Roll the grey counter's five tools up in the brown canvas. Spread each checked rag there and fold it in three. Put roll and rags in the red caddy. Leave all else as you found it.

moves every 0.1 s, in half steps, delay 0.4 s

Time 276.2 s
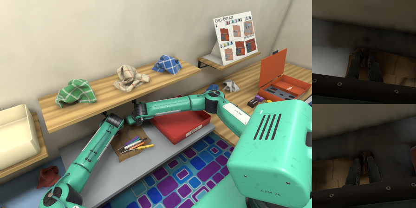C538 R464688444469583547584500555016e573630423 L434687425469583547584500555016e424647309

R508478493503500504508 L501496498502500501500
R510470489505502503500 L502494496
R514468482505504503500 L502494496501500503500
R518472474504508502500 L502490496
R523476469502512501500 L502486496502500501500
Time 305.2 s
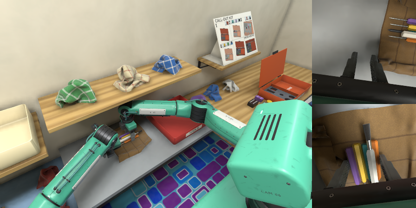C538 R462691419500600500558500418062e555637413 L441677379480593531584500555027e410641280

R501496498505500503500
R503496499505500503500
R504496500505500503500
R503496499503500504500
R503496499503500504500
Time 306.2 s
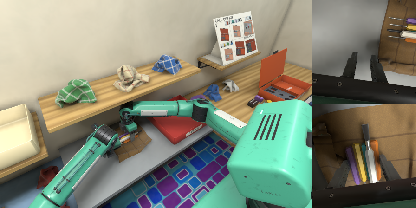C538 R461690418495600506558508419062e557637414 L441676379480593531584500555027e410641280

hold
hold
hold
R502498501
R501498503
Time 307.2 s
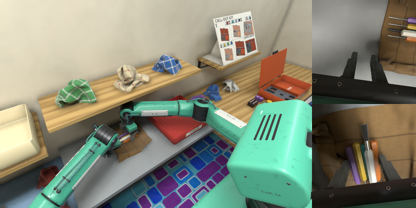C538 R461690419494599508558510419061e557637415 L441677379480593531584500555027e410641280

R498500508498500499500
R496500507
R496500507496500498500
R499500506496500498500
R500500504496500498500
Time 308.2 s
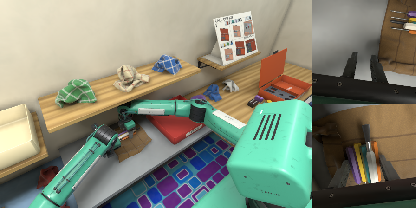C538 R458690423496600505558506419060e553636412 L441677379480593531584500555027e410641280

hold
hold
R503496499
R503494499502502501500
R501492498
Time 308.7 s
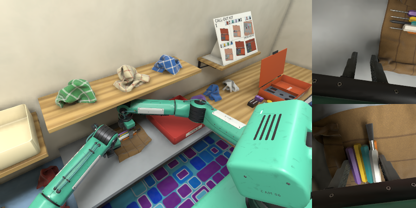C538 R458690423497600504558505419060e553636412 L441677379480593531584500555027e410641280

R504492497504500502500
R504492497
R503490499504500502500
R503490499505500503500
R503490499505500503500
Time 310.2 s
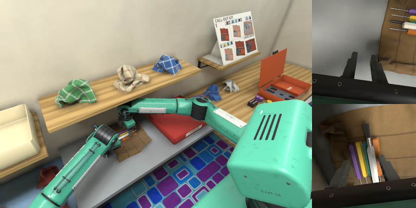C538 R458686424493599512557514419060e555634414 L441677379480593531584500555027e410641280

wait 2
R503498499500500500503 L503498499500500500491
R504498497502500501500 L501498498
R506496497505500503500 L498498499502500501500
R506494497508500506500 L496498500
R507494495510500507500 L494496499504500502500
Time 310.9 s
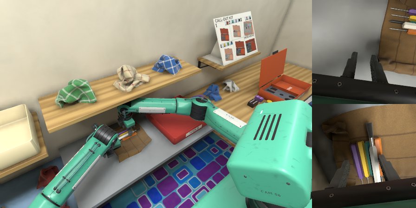C538 R457686425493599512557514419060e555634413 L441677379480593531584500555027e410641280

R511494497510500507500 L492496498
R512492495511500508500 L491498500503500504500
R513492493516498508496 L491498500503500504500
R516490495517498511500 L493498501505500503500
R521488495520500513496 L493498505505498503500
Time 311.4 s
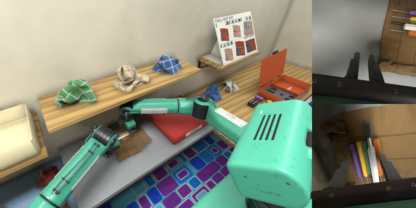C538 R458686424489598518556521420063e557634415 L439676379479592533584500555018e410641279

R524488497521498511500 L493498510505498503500
R522488498519494510496 L493500514505500503500
R519490503518488505500 L492500519506500506500
R517492507517484498496 L496500520508500506500
R513494509515480492500 L496500520509500505500
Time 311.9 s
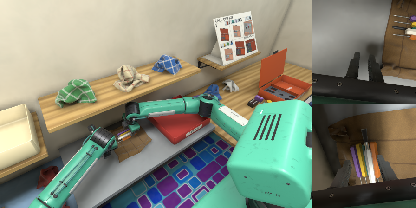C538 R462684423480592532554538425054e565633419 L436676379477590536584500555018e410641277

R511494510513476489496 L493500521507500504500
R511494510513474489500 L491500520506500506500
R511494510513474489496 L494500520508500506500
R512494511514474487500 L496500520509500505500
R512494511514474487496 L495500522507500504500
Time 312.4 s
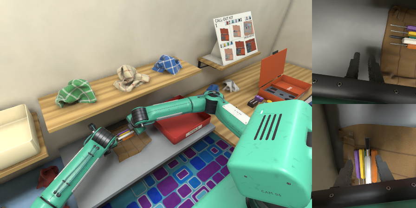C538 R467681424473585545564551442042e572630422 L434677385473587542583500555018e410643279

R511494510511474488500 L495500522506500506500
R510496512511474488496 L499498522
R508496511513474489500 L503500524504500502500
R509496509513474489496 L504500527504500502500
R506496510512476486500 L508502527e508498527
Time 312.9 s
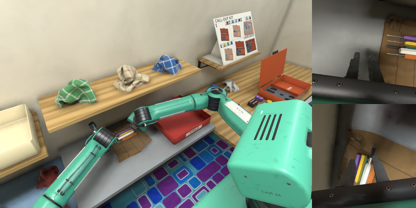C538 R469681427471583548580548465034e575626423 L432678391469583547583500555018e411644281

R503496511512476486496 L507500529502500501500
R499500511512474486500 L509500530
R499502511510474485495 L508502527502500501500
R497500510510476485500 L508502527
R497498510512476486500 L508500527
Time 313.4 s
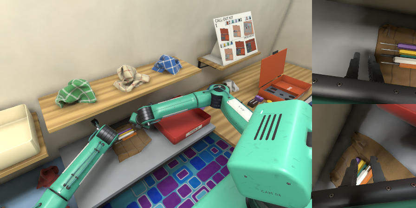C538 R471680430469581550591540492026e577623424 L432678398468581549583500555018e413644286

R497500510512474486500 L508500527502500501500
R499500511510474485500 L508500527
R497500510510476485500 L508502527502500501500
R497500510510476485500 L508500527
R497500510512476486500 L508502527
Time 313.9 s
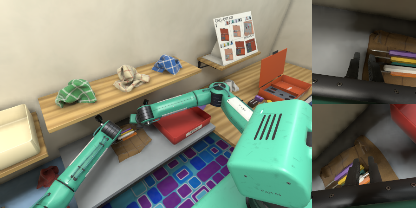C538 R469680434467580551594525521017e577619424 L434679407467580550584500555018e416645295

R497500510511478488500 L508500527502500501500
R498500508508480489500 L508500524
R499500506507482490500 L507500517
R500498504506488494500 L504498509
R502498501502496496500 L503498504
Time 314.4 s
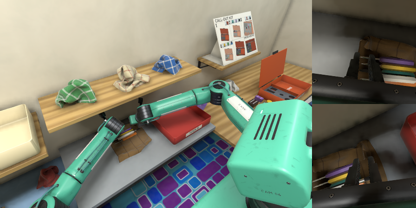C538 R468681437467579551590510543017e576617424 L435680414467579551584500555018e419646300

R501498498501500498500 L502498501
hold
hold
hold
R501498498500500500505 L501498498500500500505
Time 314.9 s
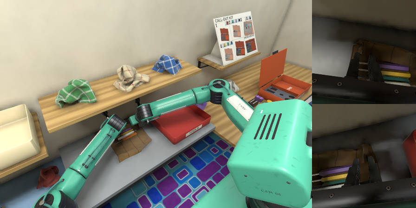C538 R468682439466579551584500555017e576616423 L437680419467579551584500555018e421646304

R502500501 L500500500
R500504504498500499500 L496502503
R500506509 L494506503498500499500
R498508508496500498500 L491508504496500498500
R498510508496500498500 L490508506496500498500
R499510511496500498500 L492510507e504496509
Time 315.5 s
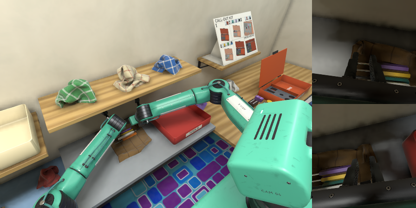C538 R468682439466579551584500555022e575616423 L436681419467579551584500555023e421646304

R499512511495498497500 L492512507496500498500
R498512508 L493512505495500497500
R499512506496500498500 L494512503496500498500
R498512504 L496512503496500498500
R499510502496500498500 L499510502
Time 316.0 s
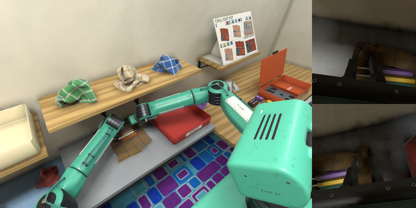C538 R467685442468582548584500555022e574618423 L433684421468581549583500555023e422646306

R502506501 L500506500498500499500
R502502501 L500502500
hold
hold
hold
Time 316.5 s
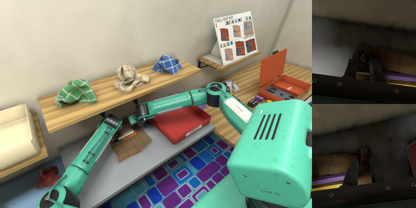C538 R466689444470584545583500555022e573620423 L432688423469583546584500555023e423647307

R501498498500500500477 L501498498500500500477
hold
hold
hold
hold
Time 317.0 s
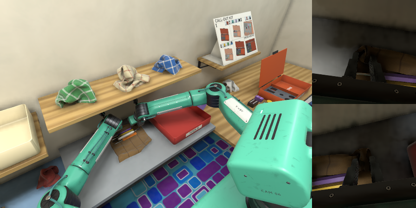C538 R466689444470584545583500555017e573620423 L432688423470584546584500555011e423647308

hold
hold
hold
hold
hold
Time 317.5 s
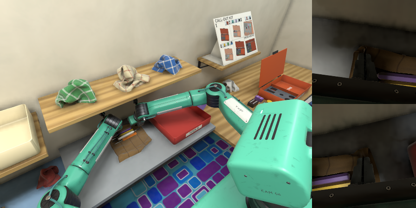C538 R466689444469584545583500555002e573620423 L432688423470584546584500555002e423647308

hold
hold
hold
hold
hold
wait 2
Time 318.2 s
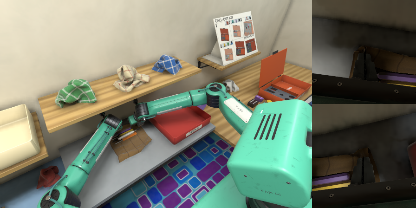C538 R466689444469584545583500555001e573620423 L432688423470584546584500555002e423647308

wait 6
R503496499 L501496498
R503494499502500501500 L501494498502500501500
R501488498504500502500 L501490498504500502500
R500484500505502503500 L500484500505500503500
R502480501509502505500 L500478500509500505500
R503476499511500506500 L501476498508500506500
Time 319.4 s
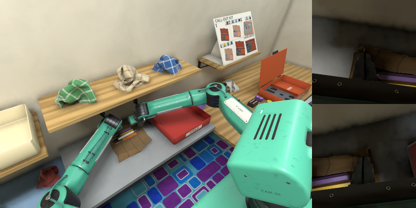C538 R466689444469584545583500555001e573620423 L432688423470583546584500555002e423647307

R504474497511500506500 L502476496508500506500
R505476496509500505500 L505478496511500506500
R505480491510500507500 L506480492511500506500
R507480488510500507500 L507480488510500507500
R509484487509500505500 L507484486508500506500
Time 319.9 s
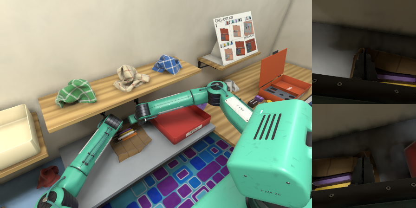C538 R466684444466578552584500555001e575618423 L432682423466579552584500555002e422646306

R512488486507500504500 L509488487506500506500
R512492486505500503500 L510492485
R511494483 L512496481504500502500
R512496481502500501500 L510496481
R513498480504500502500 L510496481502500501500e497500494
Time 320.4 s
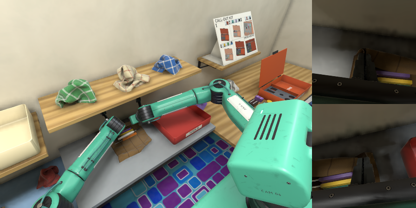C538 R468679441462572558583500555001e577616424 L433678420462572558584500555002e420647302

R513498480 L513498480e497498494
R512498481502502501500 L513500480502498501500e496500491
R514500482 L512500481
R515504481502500501500 L512502481501500503500
R512504481 L512502481
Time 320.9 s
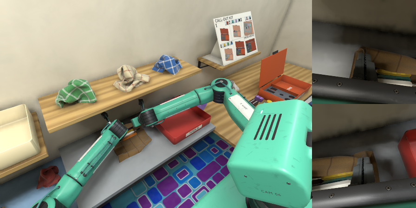C538 R470679437461570560583500555001e579615424 L436678416461570560584500555002e419647299

R512504481502500501500 L513504480502500501500
R512504481 L512504481
R512504481 L512506481502500501500
R512506481502500501500 L511506483
R512508481 L511506483
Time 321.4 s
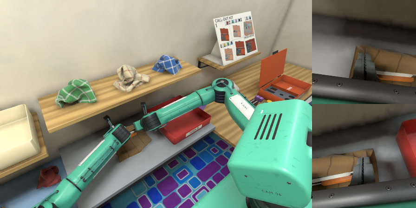C538 R474680431460569561584500555001e581615425 L440679410460569561583500555002e417648295

R511510483502500501500 L511508483501500503500
R510510485 L511512483
R511512488502500501500 L507514486502500501500
R508514489 L507512488
R506514492 L506512492
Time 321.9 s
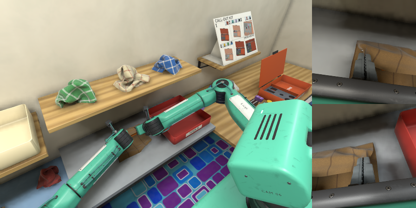C538 R476682427460568562584500555001e581616425 L442681406460568561583500555002e417650293

R506510494 L505512496
R504506497 L504508497
R501502498 L502502496
hold
hold
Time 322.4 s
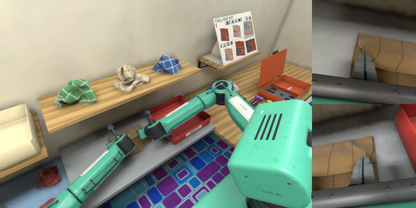C538 R478686424459567562584500555001e581619425 L444685403459567562584500555002e417653291

R503498499
hold
hold
hold
hold
R502500501 L500500500
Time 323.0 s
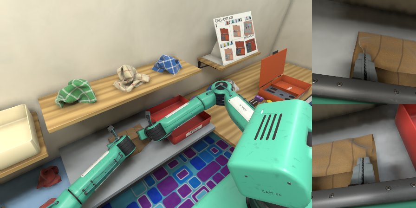C538 R478687424459567562584500555001e581619425 L444686403459567562584500555002e417653290

R502502501 L500502500
R500502500 L502502501
R499502502 L499504502500500500516
R501504503 L499504502
R502504501500500500516 L499502502
R501500498
hold
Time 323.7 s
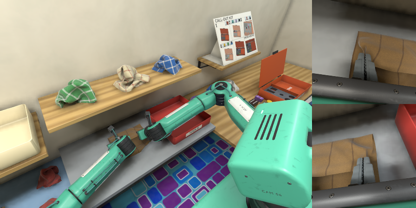C538 R478687424459567562584500555001e581620425 L444686404459567562584500555002e417653291

R501498498
hold
L504496497
R502496496 L505494496
R503492495498500499500 L504490493496500498500e499488506
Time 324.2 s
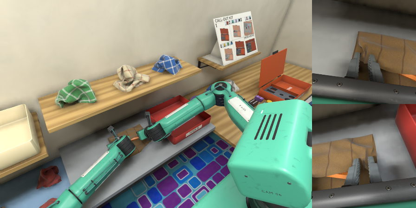C538 R478688425459567562584500555017e581620425 L444687404460567562584500555018e417654291

R506488494496500498500 L506484489493500496500e498482508
R507484490493500496500 L507480486491500495500
R509480487490500493510 L509478482488500493510
R511478483489500492500 L512480477487500491500
R513480480487500491500 L515486472487500491500
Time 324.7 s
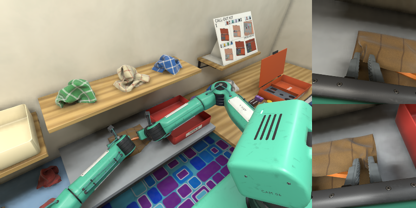C538 R478687424460568561584500555017e581619425 L445685403460569560584500555018e416651291

R515486476485500490500 L517490468487500491500
R517490473484500492500 L517492468487500491500
R518494471484500492500 L516494465486500493500
R519494472483500489500 L516494465486500493500
R518498474483500489500 L516496465487498491500
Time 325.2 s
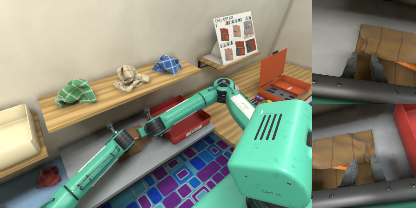C538 R481682420465577554584500555027e582616425 L447681397466578552584500555028e415648291

R515502476483500489500 L518500466485498490500e496490498
R510506481483500489500 L519506469483500489500
R509508482485500490500 L516508470485500490500
R509508487487500491500 L514508473487500491500
R507504490490500493500 L512508477488500493500
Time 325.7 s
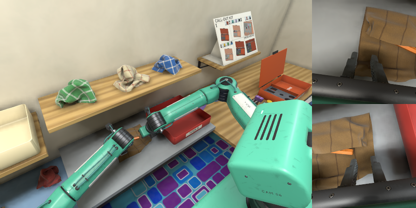C538 R486682412474588539584500555027e584614425 L452681387473588540583500555028e414646289

R506502494493500496500 L509506487491500495500
L506502494
R503500499 L504500497498500499500
hold
L501498498
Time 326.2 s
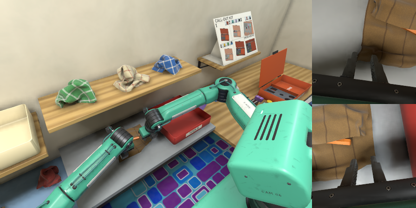C538 R487684409481593530584500555027e583614425 L455683381480593530583500555028e414646289

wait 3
R503500499 L503500499
R503502499 L503504499
R502506496 L501506498
R502510496 L500510500
R504514497 L500512500
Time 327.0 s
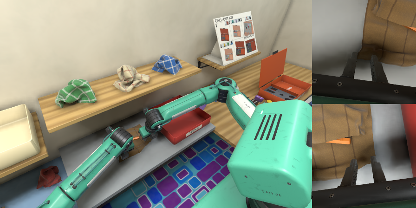C538 R488684409481594529584500555027e583615425 L455683381481594528583500555028e414646289

R504514497498500499500 L502512501
R504514497 L502512501500502500500
R504512497 L502510501
R504508497 L501506498
R503504499 L501504498
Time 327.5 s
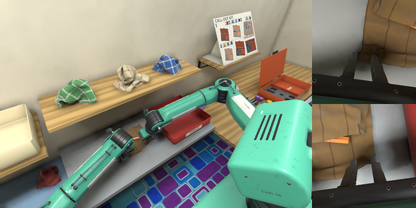C538 R488687409481594529584500555027e583616426 L455686381481594528583500555028e414648289

hold
hold
hold
hold
R500500500 L502502501
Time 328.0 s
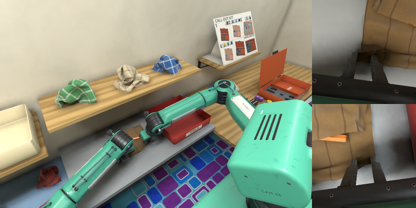C538 R488690409481594528584500555027e583618426 L455689381481594529584500555028e415649288

R500502500
R500504500 L500504500
R500504500
L500504500
R500504500
hold
R500504500501500498496 L502504501500500500496
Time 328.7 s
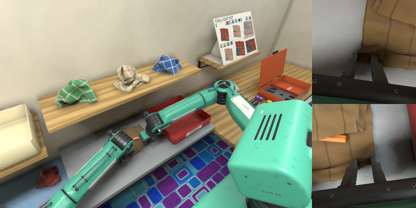C538 R488690409481594528584500555027e583618426 L455690381481594529584500555028e415649288

R498504499 L504504502
R499504497500500500494 L504504502500500500495
R499502497 L505504503
R499504497500500500496 L506504501500500500496
R496504495 L506504501
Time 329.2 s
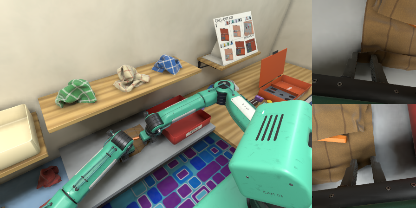C538 R488691409481594529583500555023e582619425 L455690382481594529584500555024e415650289

R496502495501500498493 L508504502500500500492
R496502495501500498493 L507504504500500500492
R497504496
hold
R501504498498500499495 L503504499
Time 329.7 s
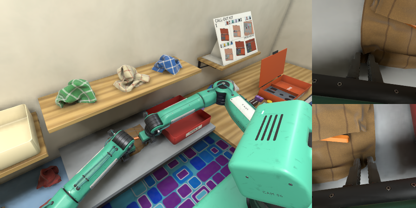C538 R487691408481594529584500555014e582619425 L456690382481594529584500555015e415650289

hold
L503504499500500500495
hold
hold
R501502498 L503502499
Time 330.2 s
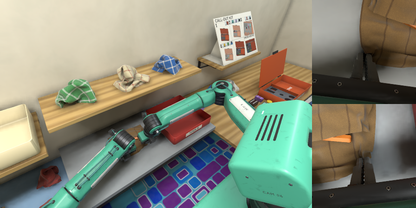C538 R486691408482594529584499555002e580619425 L457689383481594529584500555006e416650290

R502500496 L504500497
R502496496 L506494494
R505490496 L507488490
R507484490 L509486487
R509482487 L512484481
R510486485502500501500 L514488478
R512492481 L514492478
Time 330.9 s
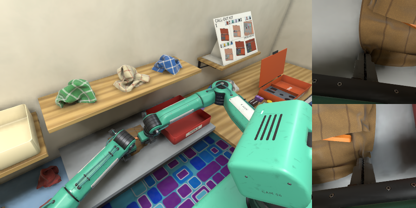C538 R486690408482594528584499555002e581618425 L457689382481594529584500555002e415650290

R513496480 L515496476
R514496478 L515496476
R514496478502500501500 L515496476
R516496479 L516496474
R516498479 L516498474502500501500
